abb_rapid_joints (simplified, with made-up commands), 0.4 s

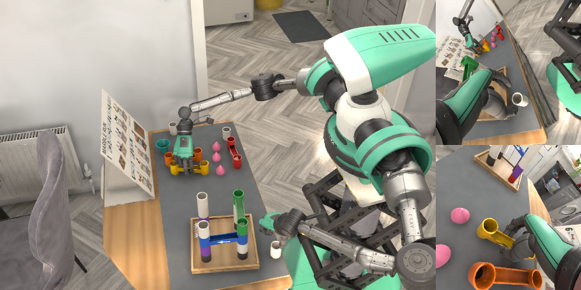R joints 61 47 -57 59 103 -71 -80, 567 -305 763, 0 0 -100, 23 97 0, 30, tips 15 23 125, 24 68 126, 6 70 125, -10 40 66, -21 39 59. L joints 65 77 -79 131 91 -46 -35, 344 149 824, 0 0 -100, -17 98 0, 46, tips 15 -16 124, 24 -77 125, 6 -78 125, -10 -41 66, -22 -39 59. Torso joints 225. Base. Camera 647 967 1942, -12 -76 -64, -98 19 -4
T_ROB_R: MoveAbsJ [61.1,46.9,-56.6,58.6,103.4,-71.3,-79.7], v10, fine, tool0;
T_ROB_R: g_MoveTo 30.3;
T_ROB_R: Set_thumb [15.3,23.4,124.7];
T_ROB_R: Set_index [24.0,67.7,125.6];
T_ROB_R: Set_middle [6.2,69.8,125.3];
T_ROB_R: Set_ring [-9.7,40.1,65.6];
T_ROB_R: Set_little [-21.4,39.3,59.2];
T_ROB_L: MoveAbsJ [64.7,77.1,-78.7,130.6,90.7,-46.0,-35.3], v10, fine, tool0;
T_ROB_L: g_MoveTo 46.2;
T_ROB_L: Set_thumb [14.9,-15.9,124.1];
T_ROB_L: Set_index [23.8,-76.8,125.4];
T_ROB_L: Set_middle [6.2,-77.5,125.3];
T_ROB_L: Set_ring [-9.7,-40.6,65.6];
T_ROB_L: Set_little [-21.6,-39.0,59.2];
Set_torso [224.9];
Set_base [0.0,0.0,0.0];

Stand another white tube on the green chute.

T_ROB_R: MoveAbsJ [61.0,46.7,-56.6,58.3,103.3,-71.2,-79.9], v10, fine, tool0;
T_ROB_R: g_MoveTo 20.6;
T_ROB_R: Set_thumb [14.4,25.7,124.6];
T_ROB_R: Set_index [24.1,63.4,125.8];
T_ROB_R: Set_middle [6.2,62.1,125.3];
T_ROB_R: Set_ring [-9.8,39.5,65.0];
T_ROB_R: Set_little [-21.2,39.3,59.5];
T_ROB_L: Set_thumb [15.0,-16.3,124.1];
T_ROB_L: Set_index [23.8,-76.9,125.4];
T_ROB_L: Set_middle [6.2,-77.0,125.2];
T_ROB_L: Set_ring [-9.7,-40.6,65.8];
T_ROB_L: Set_little [-21.3,-39.1,58.8];
